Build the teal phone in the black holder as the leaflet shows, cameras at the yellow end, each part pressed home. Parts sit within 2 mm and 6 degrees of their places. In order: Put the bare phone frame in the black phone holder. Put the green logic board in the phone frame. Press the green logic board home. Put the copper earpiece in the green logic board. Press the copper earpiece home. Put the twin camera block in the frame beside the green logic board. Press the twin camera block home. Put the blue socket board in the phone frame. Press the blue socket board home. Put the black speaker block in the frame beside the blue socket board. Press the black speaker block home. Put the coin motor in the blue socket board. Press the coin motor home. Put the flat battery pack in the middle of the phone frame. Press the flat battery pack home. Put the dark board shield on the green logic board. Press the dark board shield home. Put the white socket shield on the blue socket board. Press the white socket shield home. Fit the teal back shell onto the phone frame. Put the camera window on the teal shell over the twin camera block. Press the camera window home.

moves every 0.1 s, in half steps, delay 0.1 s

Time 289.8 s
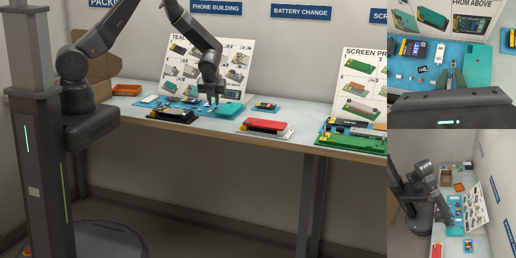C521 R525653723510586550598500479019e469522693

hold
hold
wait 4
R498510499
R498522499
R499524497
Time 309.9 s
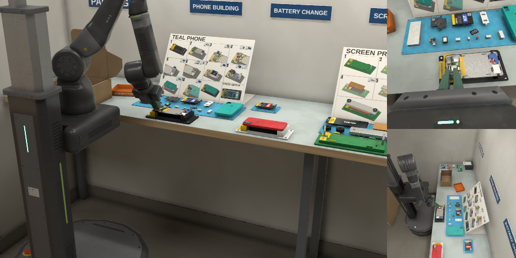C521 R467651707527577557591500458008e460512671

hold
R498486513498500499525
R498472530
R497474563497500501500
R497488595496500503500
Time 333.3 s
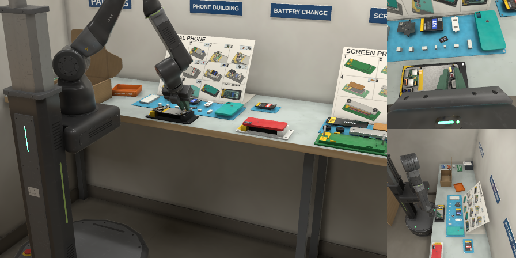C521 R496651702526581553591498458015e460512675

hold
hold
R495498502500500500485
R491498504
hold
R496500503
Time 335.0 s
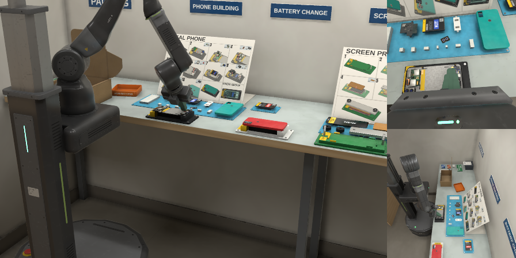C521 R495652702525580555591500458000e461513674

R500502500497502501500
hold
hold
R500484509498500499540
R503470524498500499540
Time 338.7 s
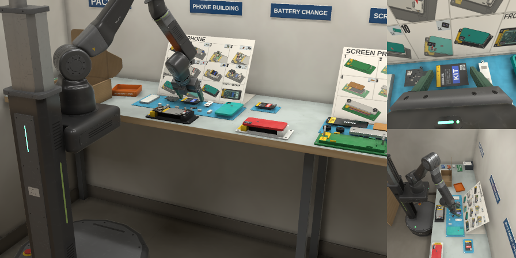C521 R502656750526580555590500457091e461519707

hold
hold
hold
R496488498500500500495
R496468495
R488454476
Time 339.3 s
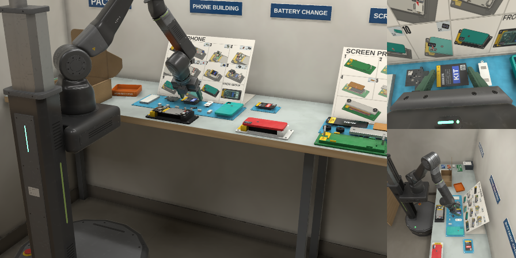C521 R502655750525580555590500457079e460519707

R474454442
R465466410
R460482394
R455496390
R453500389
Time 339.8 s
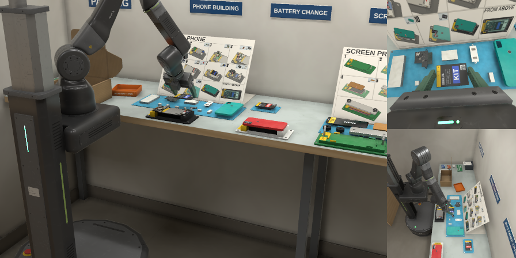C521 R494646730526580555590500457079e453509695

R457502395
R463504409
R471512434
R483520462
R493520483
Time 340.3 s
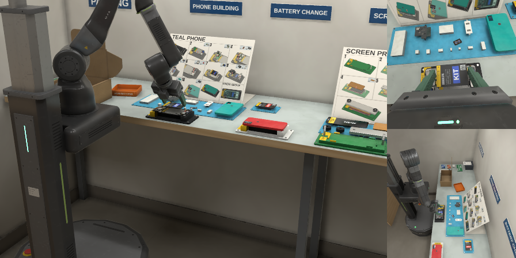C521 R484648707526579555590500457079e455508677

hold
hold
R497498501
hold
R499502502
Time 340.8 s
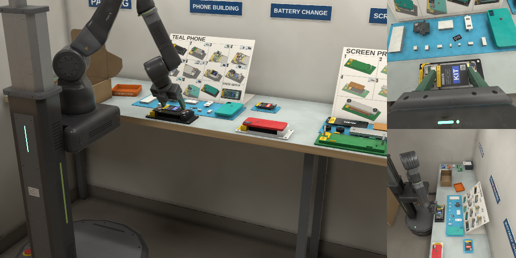C521 R484650705525580555591500458079e457510675

R499506502
R497506501
R498504499
hold
hold
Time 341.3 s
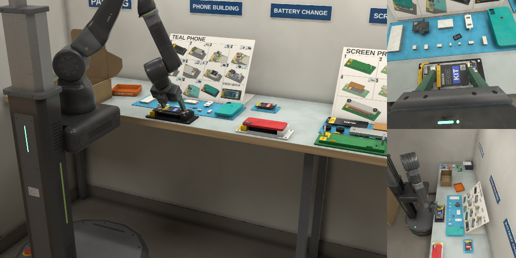C521 R484652705525580555590500457079e459511675

R497500501
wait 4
R499500502
hold
hold
hold
R499500502500500500510
R499500502500500500506
hold
hold
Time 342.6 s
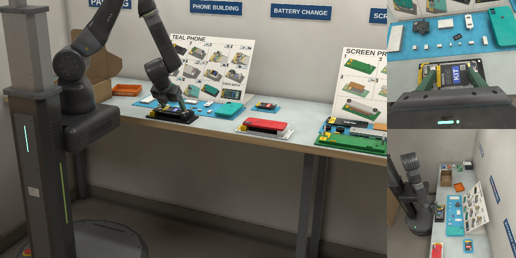C521 R484652706525580555591501458079e459511675

hold
hold
hold
R500494500499500497500
hold
R497496501
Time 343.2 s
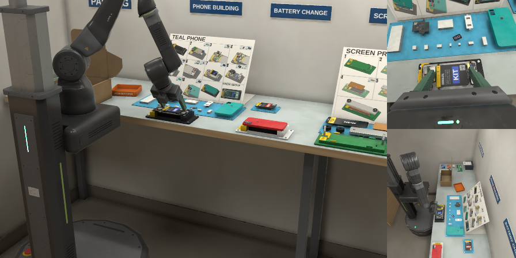C521 R484651706526580555591500458085e459511675

hold
hold
hold
R500498500500500500465
hold
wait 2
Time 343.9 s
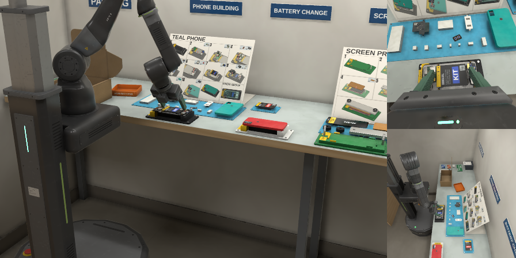C521 R484651706526580555591500458085e458510675

hold
hold
R497502501
R499508502
R499514502
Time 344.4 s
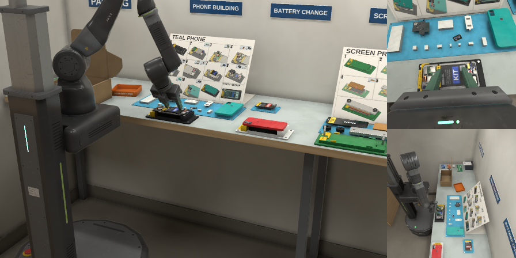C521 R484651706526580555591500458050e458510675

R500522504
R501524507
hold
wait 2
R502518505
R501508503
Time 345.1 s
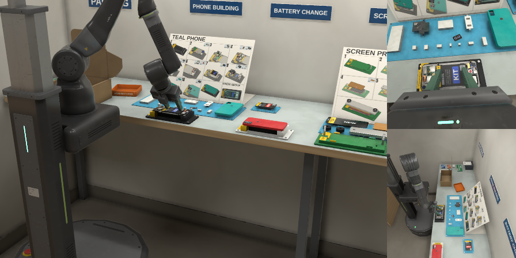C521 R484652706526579556591500458050e460512675

R499504502
hold
R499504502
hold
hold
R497484514500500500524
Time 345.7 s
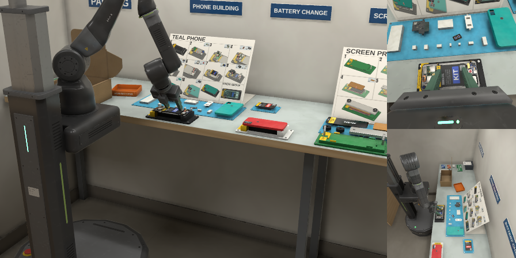C521 R484652706526579555591500458050e459511675

R497468532
R492472568
R490486603497500501500
R490494625
R487498630
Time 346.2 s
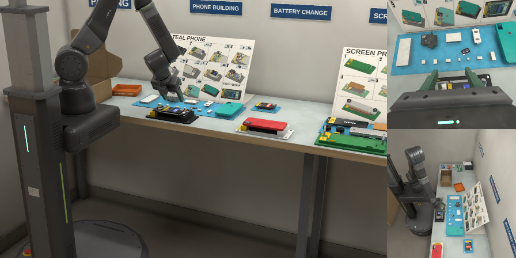C521 R483647723526580554591500458074e452507686

R487500628500500500500
R489500622499500502500
R490506607
R491516588
R496526552
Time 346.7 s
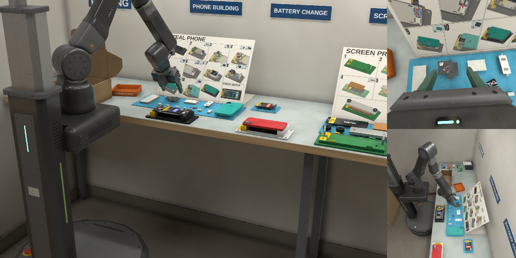C521 R481648755525581553591500458074e446509708

R498530521
R498520504
hold
hold
hold
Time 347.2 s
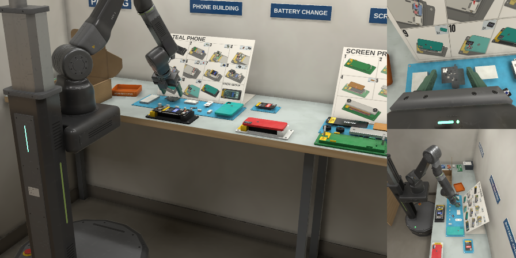C521 R481653760525581553591500458074e449514714

hold
hold
hold
R499498497
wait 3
R498508499
R499518497
R499518497
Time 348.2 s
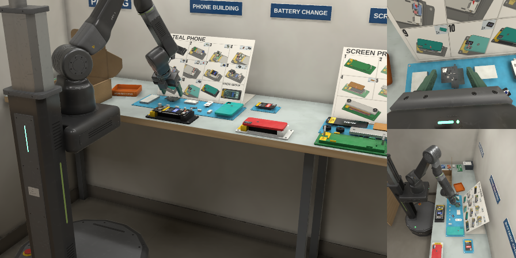C521 R481653760525581554591500458074e450514714

R499514497
hold
hold
hold
R498500499500500500484
hold
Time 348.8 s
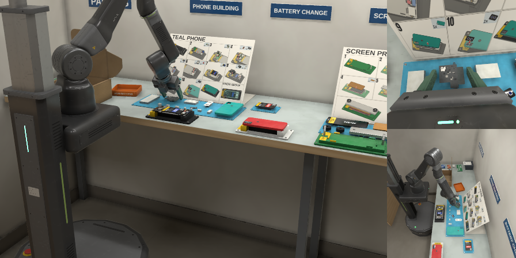C521 R481657759525581553591500458074e453517715

hold
hold
hold
hold
R496486498
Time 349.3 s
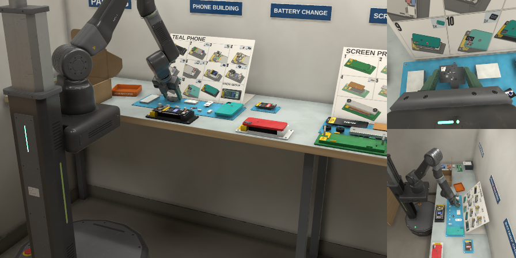C521 R481657759525581553591500458062e453517715

R497466496498500499495
R495452475
R489452438
R486464405
R484482386
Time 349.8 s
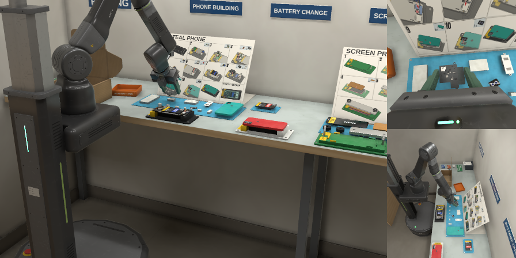C521 R480648751525581553591500458062e446510709

R485496380
R483500379
R483502388500500500500
R485504402
R488510427
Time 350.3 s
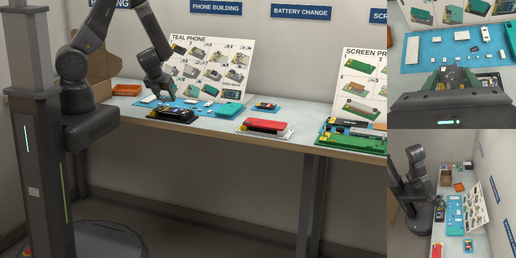C521 R475647720525581553591500458062e449505688

R493518456
R497518480
R496510494
hold
hold
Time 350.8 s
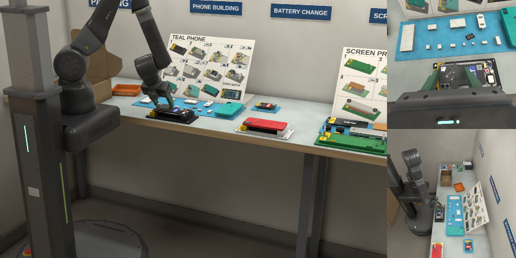C521 R474650711525581553591500458062e455508679

hold
hold
hold
R501500503
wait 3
R497504501
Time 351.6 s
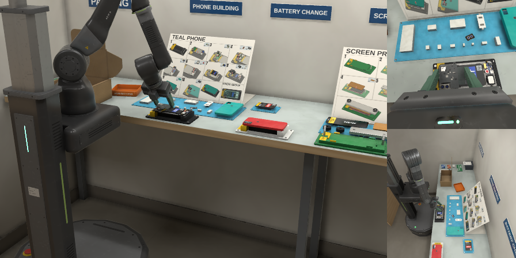C521 R474650711525581553591500458062e455508679

R497508501
R497508501501500503500
R497504501
R497502501500500500500
hold
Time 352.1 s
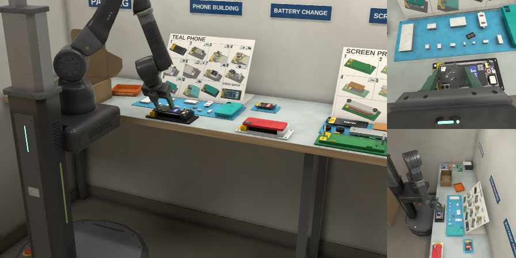C521 R474652711524581553591501458062e457510679

hold
R497500501500500500510
R497500501500500500506
hold
hold
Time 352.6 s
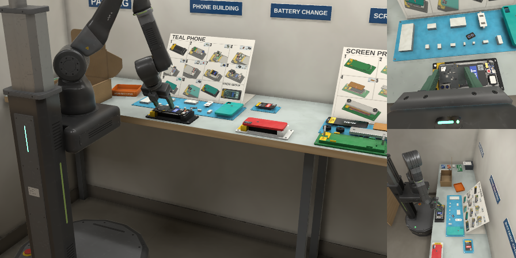C521 R474652711525581553591500458062e457510679

R500502500
hold
R500500500
R498496499
R498490499
hold
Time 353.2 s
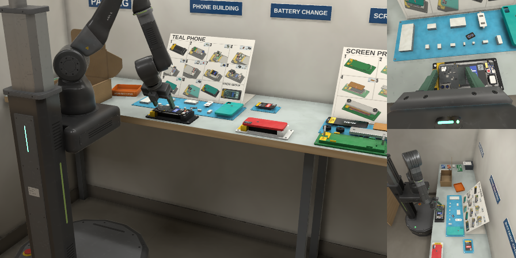C521 R474651711525581553591500457068e457510679

hold
hold
R498498499501500498460
R497498501499500497460
R497500501498500499460
hold
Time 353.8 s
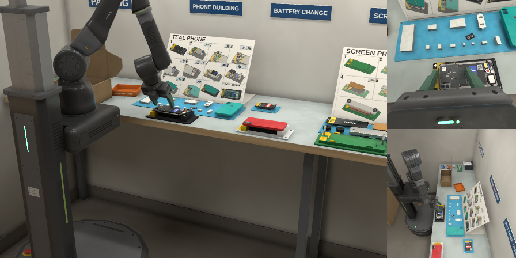C521 R474650711525581553591500457068e456509679

R498500499500500500460
R498498499500500500476
hold
hold
R499500502
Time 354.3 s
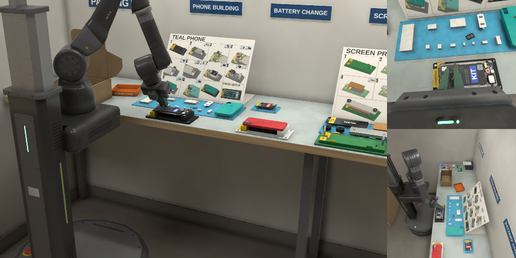C521 R474650711525581553591500458009e455508679

R499506502
R499512502
R499518502
R500522504500500500500
R502524505
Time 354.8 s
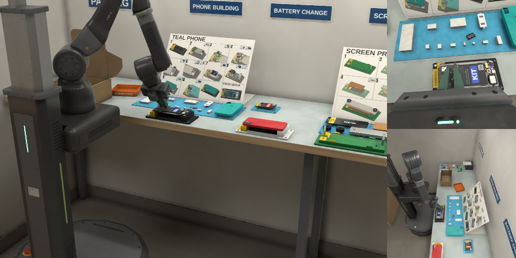C521 R474651711526580554591500458009e457510679

hold
hold
R502522505
R501514503
R500506500
R498504499
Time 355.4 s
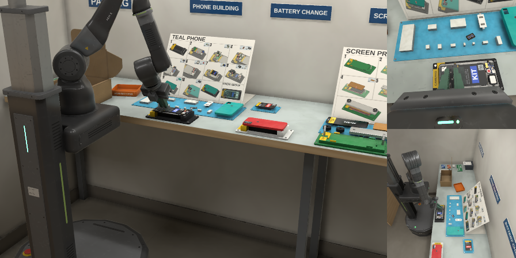C521 R474651711526580554591500458009e458510678

hold
hold
R510486507498500499525
R527470518
R556474540500500500500
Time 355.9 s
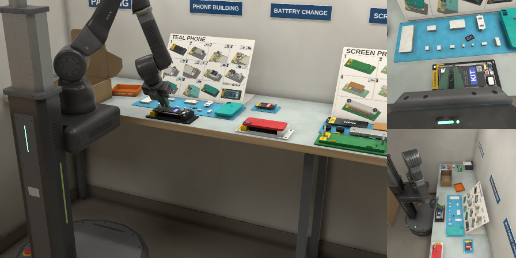C521 R476649712525581553591499458009e455509679

R585488559502500501500
R604496569503500499500
R608498571
R608498571504500497500
R604500569
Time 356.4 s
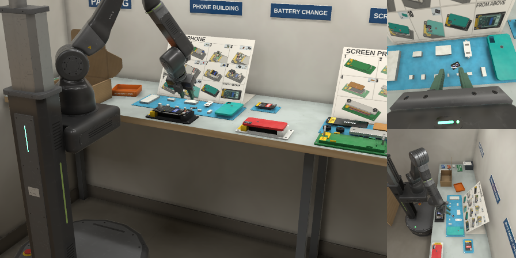C521 R498647726525580555591500458034e455510691

R591506560
R572514548502500496500
R542526528
R517532511
R504520502
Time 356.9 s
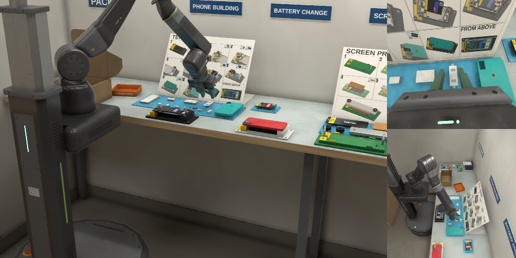C521 R520651741526578556591500458034e464519699

hold
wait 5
R496498498
hold
hold
hold
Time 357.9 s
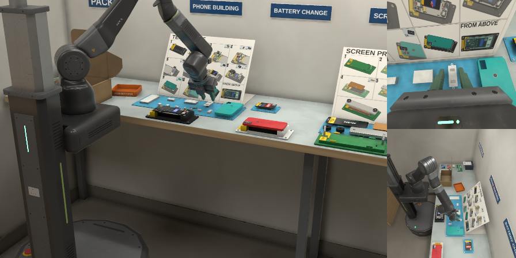C521 R521653741527578556591499458034e466521700

R499508497
R499516497
R499518497
R498514499502500501500
R498506499
hold
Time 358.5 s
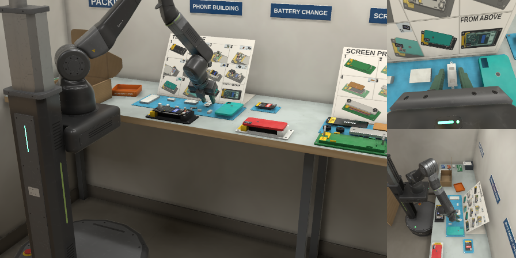C521 R521657740526578557591500458034e469524700

R498498499
hold
R498500499500500500484
hold
hold
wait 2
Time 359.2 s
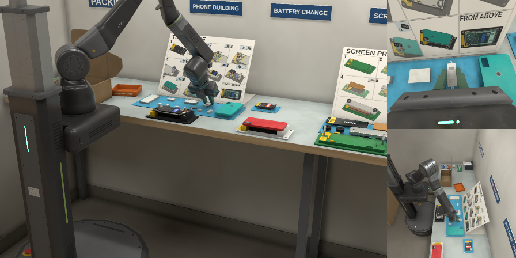C521 R521657740526578557591500458022e469524700

hold
R498494499500500500495
R496476498
R493458492
R478450464
R460456433
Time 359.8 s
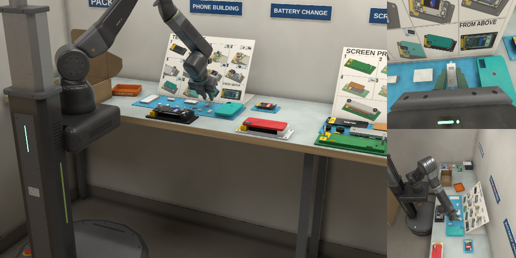C521 R520651739526578557591500458022e466521699

R447472410
R438490401
R437498398
R439500399
R444502411
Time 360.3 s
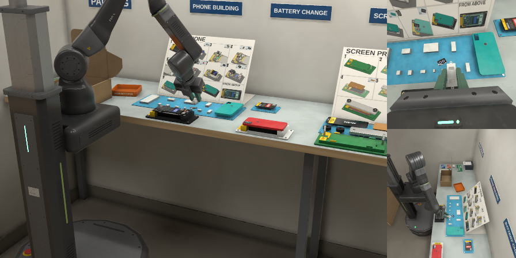C521 R505646714526578557591500458022e459512684

R454506427
R471516451
R484522474
R491516491
R496504498
